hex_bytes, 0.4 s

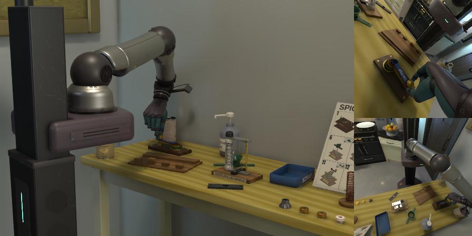R -69 455 1972, -1 100 0, -34 0 -94, 8, tips 16 30 124, 15 61 125, 7 45 63, -10 43 56, -22 42 51. Base. Camera 1281, 0 19 98, 100 0 0

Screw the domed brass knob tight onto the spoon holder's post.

7E27FE8027FC7F67F9FFF800800800800800800800800800800800800800800800800800800
